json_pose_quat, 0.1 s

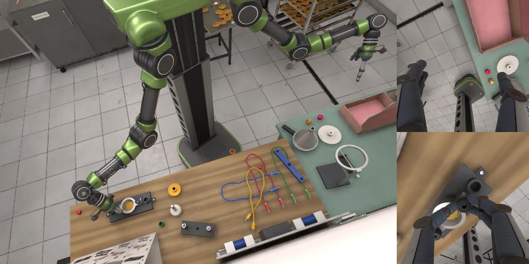R 252 -717 921, -4 0 -100, -91 -42 4, 17, tips 0 -17 145, 12 17 147, -12 18 147. L 458 701 1069, 4 3 -100, 69 -73 0, 126, tips 0 75 145, 12 -74 147, -12 -74 147. Base. Camera 747 -428 2047, -45 22 -87, 58 81 -10
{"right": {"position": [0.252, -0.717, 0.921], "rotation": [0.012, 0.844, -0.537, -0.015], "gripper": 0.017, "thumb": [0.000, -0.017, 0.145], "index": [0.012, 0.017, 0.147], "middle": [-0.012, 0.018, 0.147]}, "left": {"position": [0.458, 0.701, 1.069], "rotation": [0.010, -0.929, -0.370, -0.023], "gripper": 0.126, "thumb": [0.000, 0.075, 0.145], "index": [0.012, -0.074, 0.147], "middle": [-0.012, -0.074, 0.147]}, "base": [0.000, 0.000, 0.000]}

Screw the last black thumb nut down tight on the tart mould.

{"right": {"position": [0.253, -0.718, 0.920], "rotation": [0.011, 0.782, -0.623, -0.017], "gripper": 0.002, "thumb": [0.000, -0.005, 0.141], "index": [0.012, 0.005, 0.143], "middle": [-0.012, 0.007, 0.143]}}
